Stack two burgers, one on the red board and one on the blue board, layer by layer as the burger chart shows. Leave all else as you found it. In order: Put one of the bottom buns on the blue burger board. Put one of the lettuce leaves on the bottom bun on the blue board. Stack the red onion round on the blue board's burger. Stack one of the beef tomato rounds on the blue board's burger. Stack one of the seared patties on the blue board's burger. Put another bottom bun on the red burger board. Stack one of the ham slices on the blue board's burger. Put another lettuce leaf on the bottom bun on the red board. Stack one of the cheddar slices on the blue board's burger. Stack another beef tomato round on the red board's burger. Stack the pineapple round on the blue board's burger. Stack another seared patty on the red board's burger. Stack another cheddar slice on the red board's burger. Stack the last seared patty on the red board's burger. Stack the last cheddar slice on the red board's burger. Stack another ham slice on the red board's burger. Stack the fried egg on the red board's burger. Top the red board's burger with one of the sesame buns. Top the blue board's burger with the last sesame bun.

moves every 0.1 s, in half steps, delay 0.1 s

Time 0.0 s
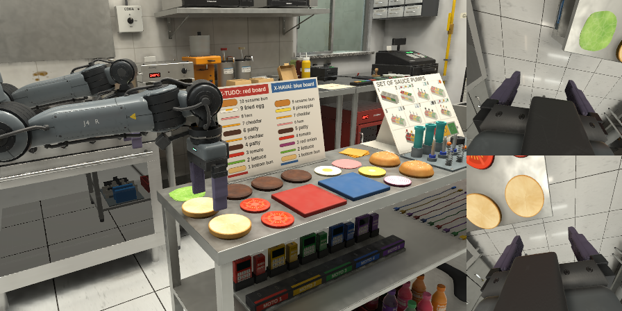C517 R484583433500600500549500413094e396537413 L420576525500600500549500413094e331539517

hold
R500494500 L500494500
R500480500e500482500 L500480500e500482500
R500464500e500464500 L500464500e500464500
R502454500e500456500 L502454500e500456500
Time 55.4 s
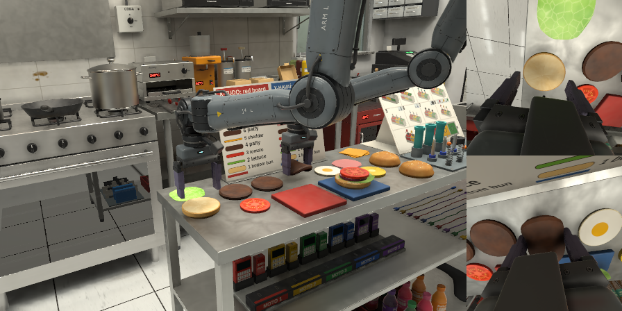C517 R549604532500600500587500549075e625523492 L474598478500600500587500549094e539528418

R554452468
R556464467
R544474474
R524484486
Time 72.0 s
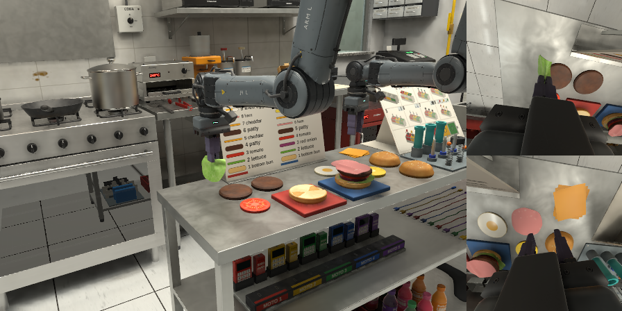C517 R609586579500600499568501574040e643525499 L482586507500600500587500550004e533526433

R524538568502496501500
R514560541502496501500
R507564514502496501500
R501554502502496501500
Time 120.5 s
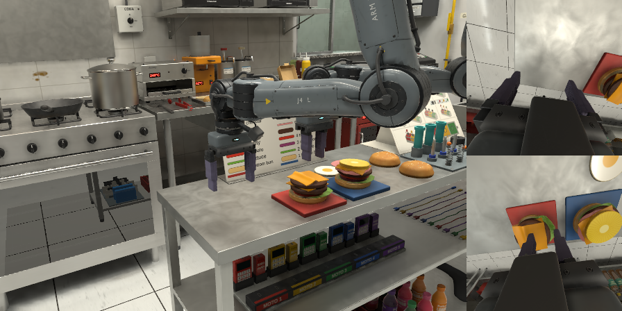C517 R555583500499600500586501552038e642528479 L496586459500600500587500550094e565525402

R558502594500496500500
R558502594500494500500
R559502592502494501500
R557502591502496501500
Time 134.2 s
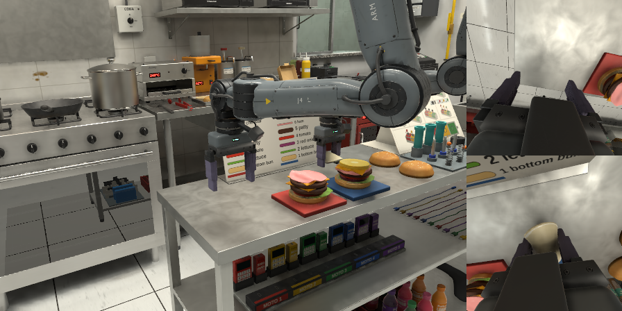C517 R576600544500600500587500549052e644528488 L496586459500600500587500550094e565525402

R499422498
R495432488
R488444476
R477464453
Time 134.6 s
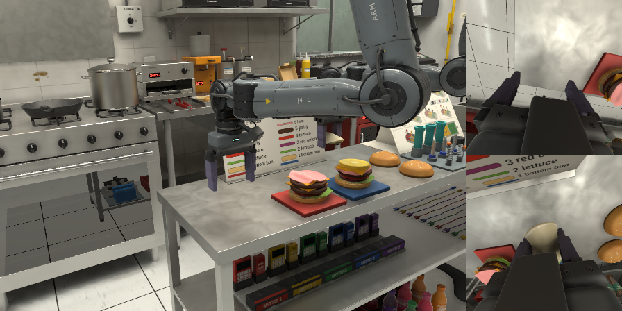C517 R575585542500600500587500549052e643528483 L496586460500600500587500550094e565525402

R469480436
R470490439
R479494455
R489496479
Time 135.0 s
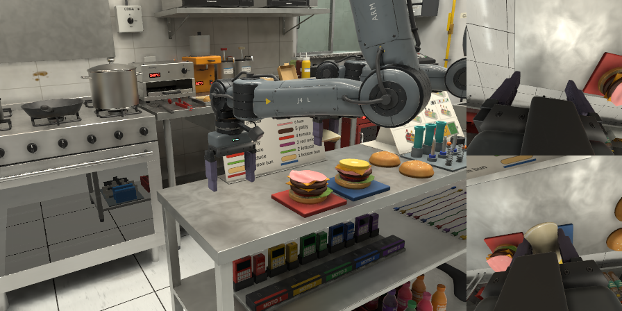C517 R569582530500600500587500549052e644528480 L496586459500600500587500550094e565525402

hold
hold
R492500481
R481500462
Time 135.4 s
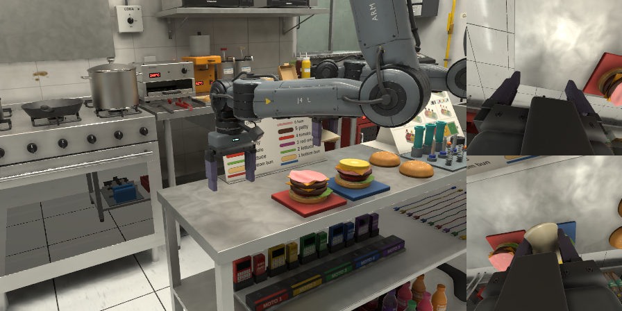C517 R568582527500600500587500549052e644528479 L496586460500600500587500550094e565525402

R470502441
R464500424
R462500416
R459500413
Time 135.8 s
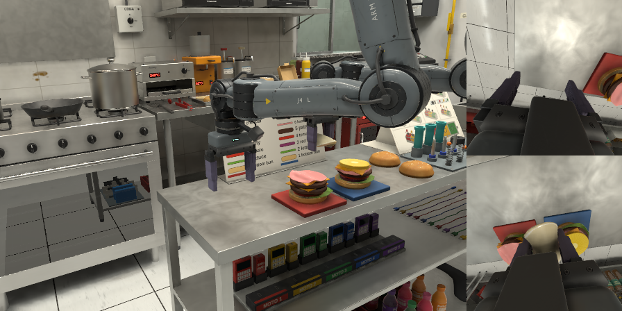C517 R561582514500600500587500549052e644528479 L496586460500600500587500550094e565525402

R457500412
R457500412
R463504420
R470512432
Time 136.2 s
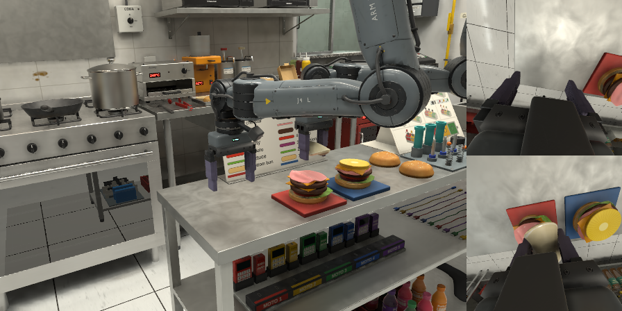C517 R552582495500600500587500549052e641528479 L496586460500600500587500550094e565525402

R480528458
R489542480
R498538493
R501526498500500500540
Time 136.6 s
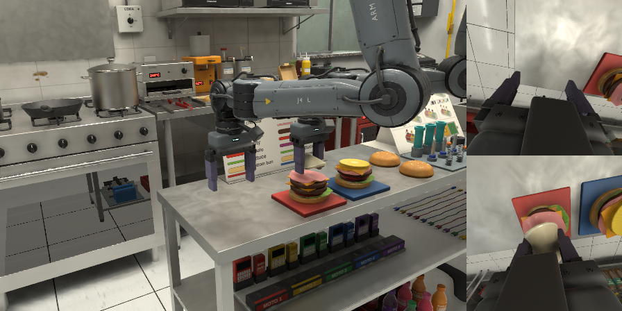C517 R548589487500600500587500549052e638527479 L496586460500600500587500550094e565525402

R500514500500500500540
R500506500499500502540
R500500500499500502540
R500500500500500500540
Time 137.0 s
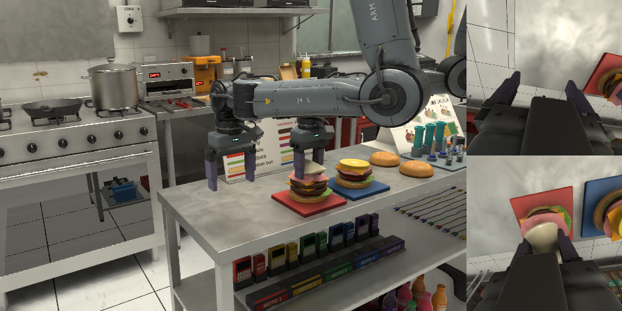C517 R548592486500600500587500549066e638527479 L496586459500600500587500550094e565525402

R500500500500500500528
hold
hold
R500496500
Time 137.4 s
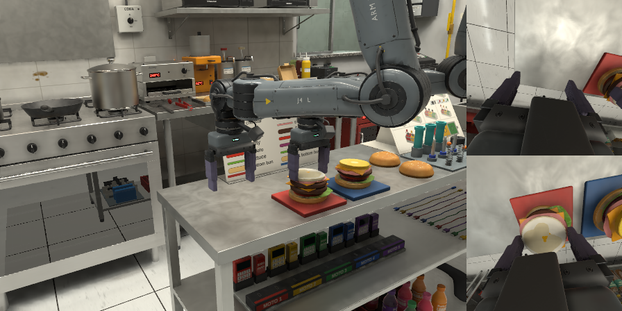C517 R548592486500600500587500549092e638527479 L496586459500600500587500550094e565525402

R500484500
R503472503
R520464511
R540464521
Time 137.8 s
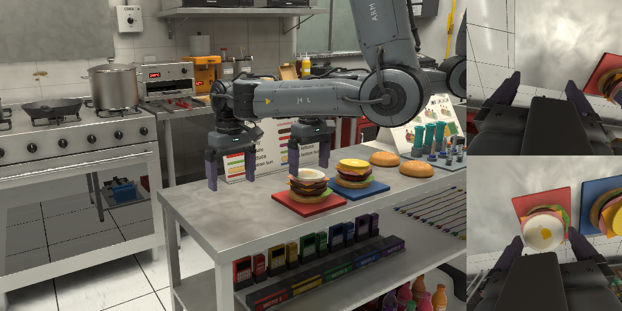C517 R550586487499600500587500549094e640528478 L496585459500600500587500550094e565525402

R564480531
R583496540
R589502546
R591502546
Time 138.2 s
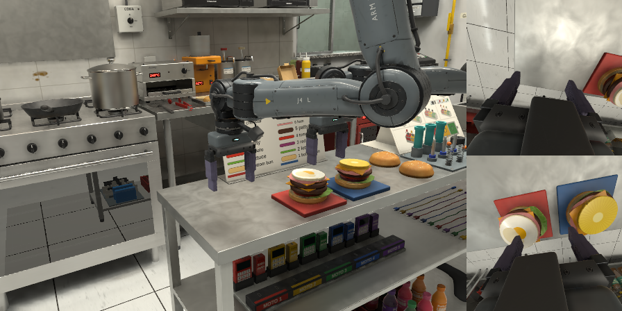C517 R564584494499600500587501549094e651529476 L496586459500600500587500550094e565525402

R591502546
R591502546
R589502546e545488454
R589502546501500498500e536486449
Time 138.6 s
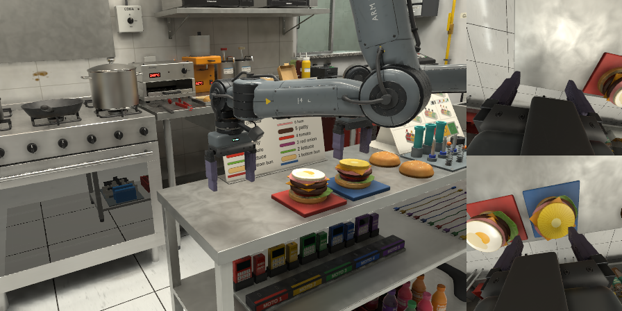C517 R587584506499600500587501549094e668526466 L496586460500600500587500550094e565525402

R590502544
R589502546
R589500546
R589502546
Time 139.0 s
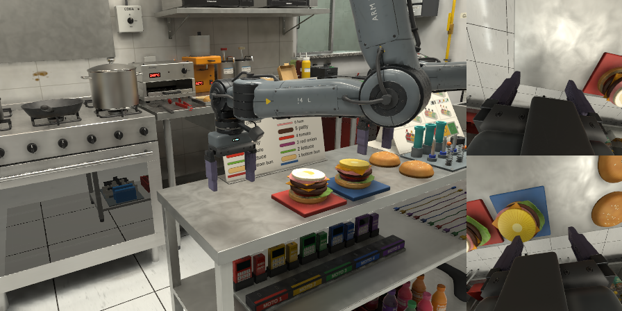C517 R607584516500600500587500549094e671523453 L496586460500600500587500550094e565525402

R589506546
R589512548
R585522545
R584532544
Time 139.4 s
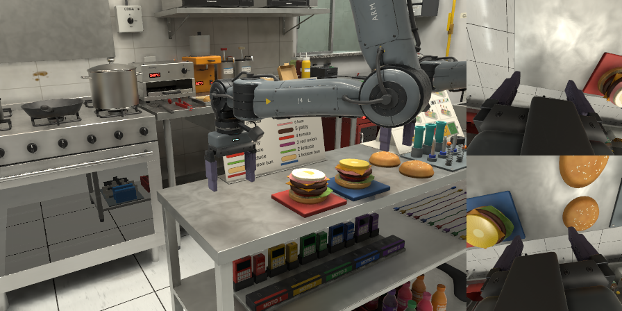C517 R627587525500600500587500549094e663521445 L496586459500600500587500550094e565525402

R582536544
R576534540
R560528532
R542520523
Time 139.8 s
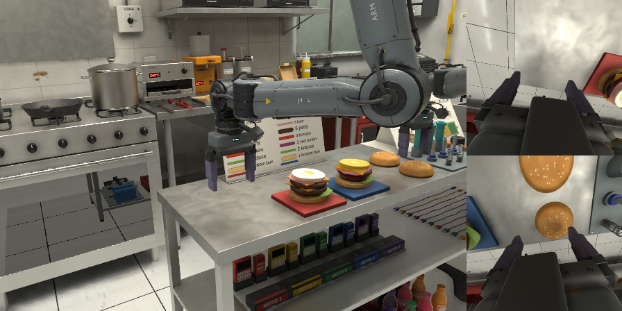C517 R643594533500600500587500549094e657522446 L496586460500600500587500550094e565525402

R520510511
hold
R500500500
hold
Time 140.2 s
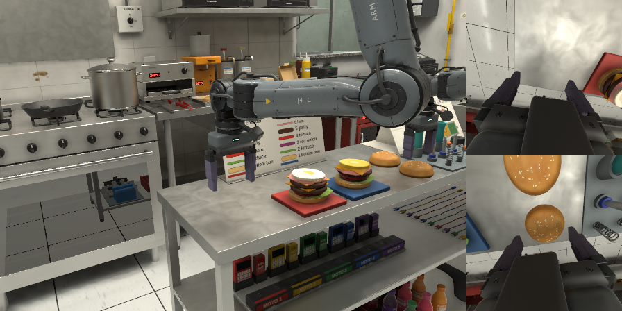C517 R646596535500600500587500549094e656523449 L496586460500600500587500550094e565525402

R499504502
R501518504
R503532505
R501534502
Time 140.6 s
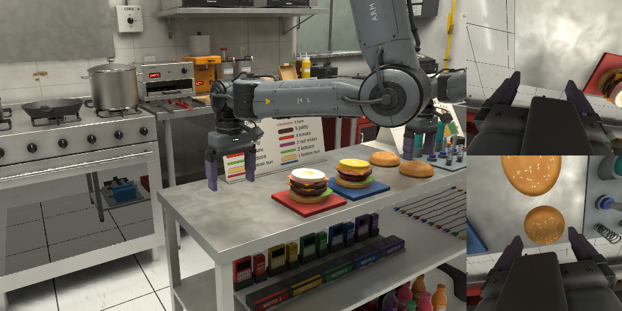C517 R647598536500600500587500549094e658524450 L496586459500600500587500550094e565525402

R499534502
R500532500
R500530500
R500530500
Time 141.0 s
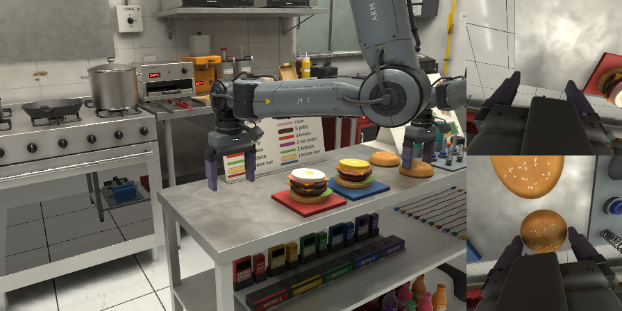C517 R647607536500600500587500549094e663524453 L496586460500600500587500550094e565525402

R500528500
hold
R501506498
hold
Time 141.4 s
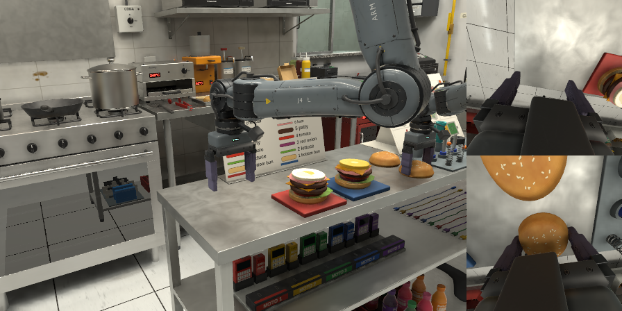C517 R647610536500600500587500549094e664524454 L496586460500600500587500550094e565525402

R501504498500500500490
R500502500500500500490
R500502500501500498490
hold
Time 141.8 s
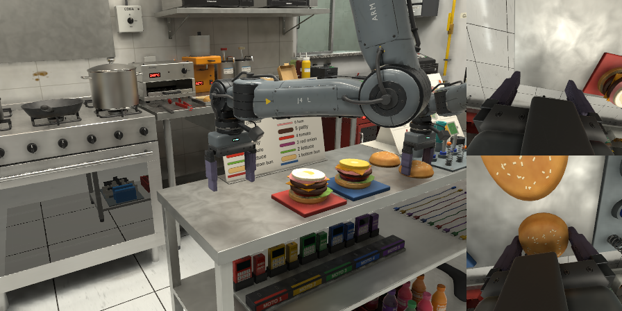C517 R647610536500600500587500549094e664524454 L496586460500600500587500550094e565525402

R502502499
R501502498500500500494
hold
hold
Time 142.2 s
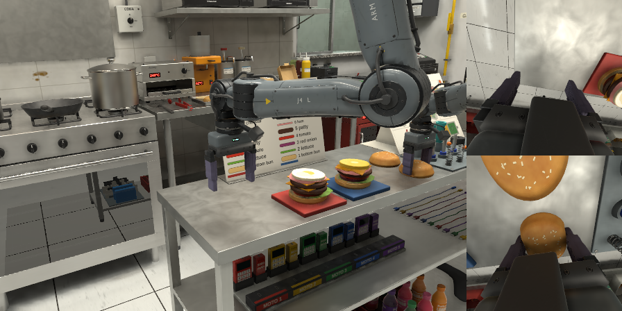C517 R647610536500600500587501549079e664524454 L496586460500600500587500550094e565525402

R502498501
R502482501
R499462498
R486442492
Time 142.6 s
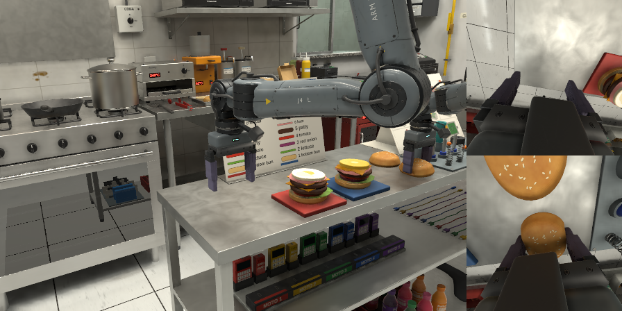C517 R647608536500600500587500549079e663524454 L496586460500600500587500550094e565525402

R467428483
R449424474
R440430470
R447444472
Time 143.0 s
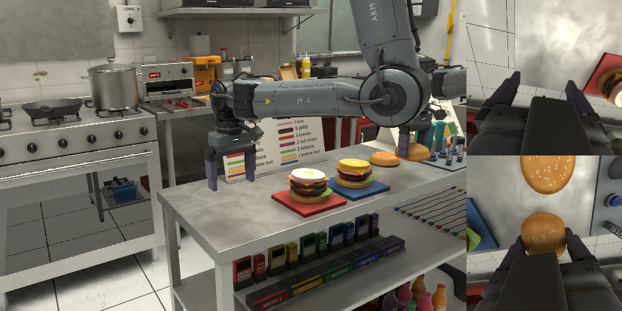C517 R638592532500600500587500549079e659523447 L496586460500600500587500550094e565525402

R462460480
R480480491
hold
hold
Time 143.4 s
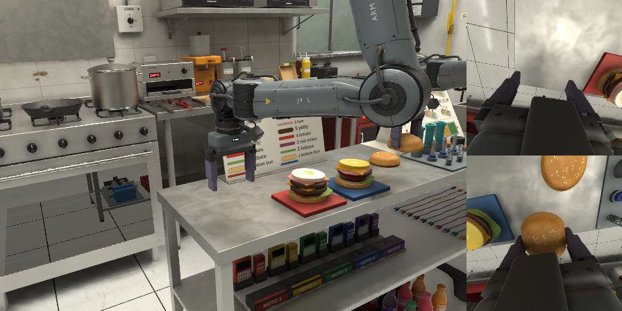C517 R631585528500600500587500549079e660521444 L496586459500600500587500550094e565525402

hold
R480500491
R458498479
R438498467
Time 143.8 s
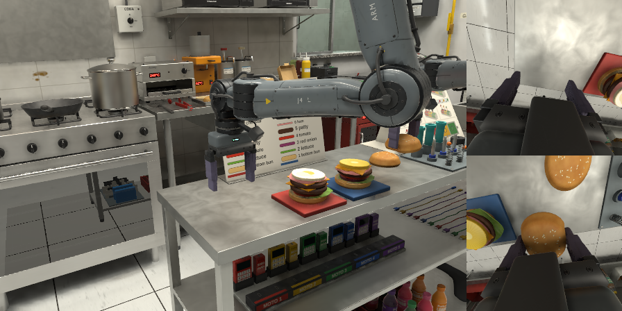C517 R628585527500600500587500549079e661521444 L496586460500600500587500550094e565525402

R420498459
R411498454
R407498453
R405498453
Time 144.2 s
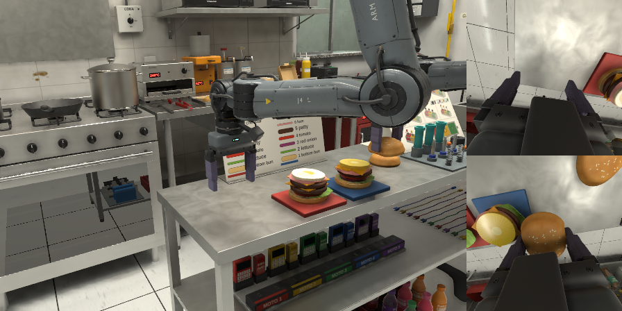C517 R608584516501600500587499549079e672523454 L496586459500600500587500550094e565525402

R407498453
R407498453
R405498453
R405498453
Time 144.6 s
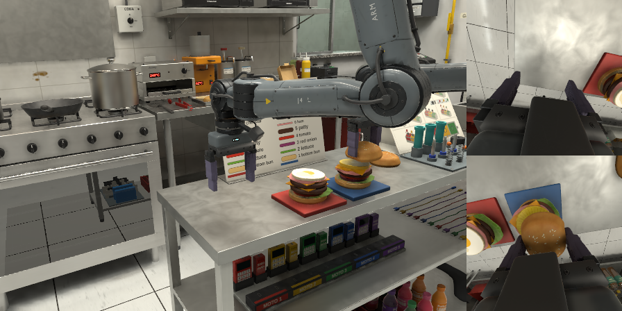C517 R590584507501600500587499549079e671525464 L496586460500600500587500550094e565525402

R405498453
R405496453
R407496453
R409498452
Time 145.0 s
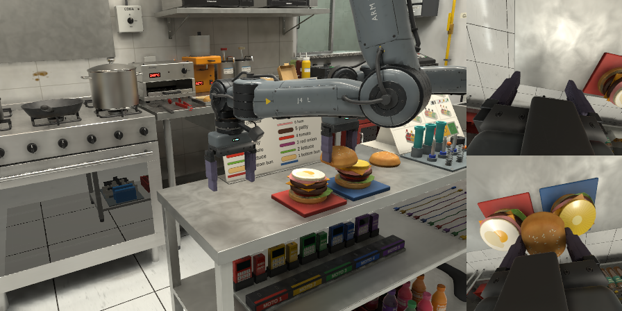C517 R566584496501600500587499549079e654529475 L496586460500600500587500550094e565525402

R411498454
R423502461
R442510470
R469518484
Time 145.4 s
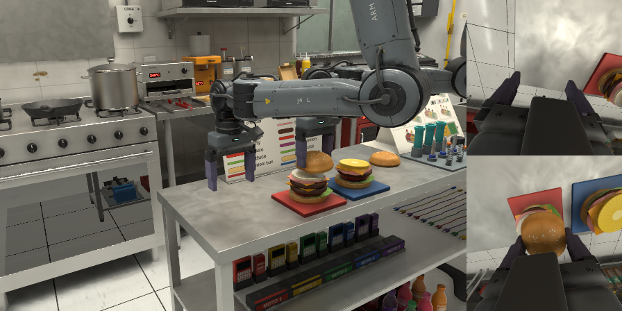C517 R551584488500600500587500549079e642528478 L496585459500600500587500550094e565525402

R489522493499500502515
hold
R500502500
hold
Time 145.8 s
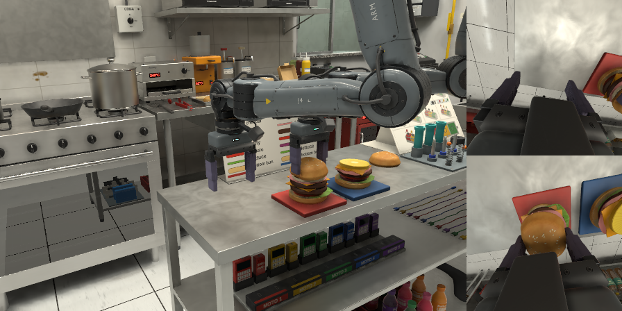C517 R548588486500600500587500549081e638528479 L496586460500600500587500550094e565525402

R500498500
R500496500
R500496500
R500494500
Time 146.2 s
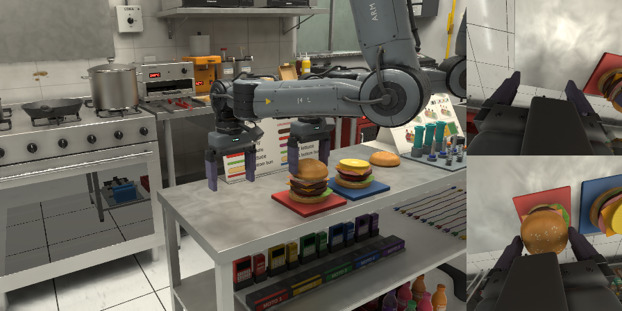C517 R548587486500600500587500549094e638528478 L496586459500600500587500550094e565525402

R500494500
R500492500
R500490500
R500486500
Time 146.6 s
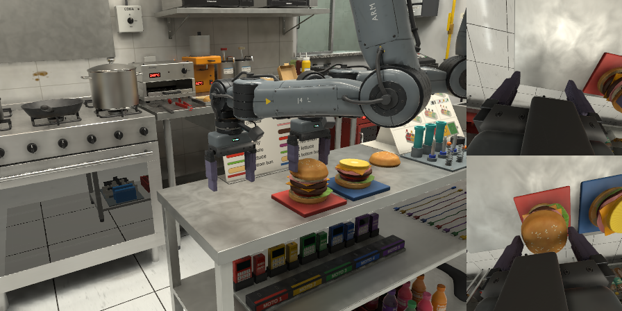C517 R548585486500600500587500549094e638528478 L496586460500600500587500550094e565525402

R500482500
R500482500
R500484500
R500490500
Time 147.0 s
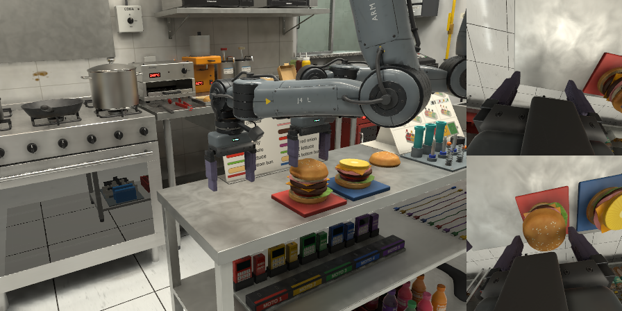C517 R548582486500600500587500549094e638528478 L496586460500600500587500550094e565525402

hold
hold
R503480503
R510462511
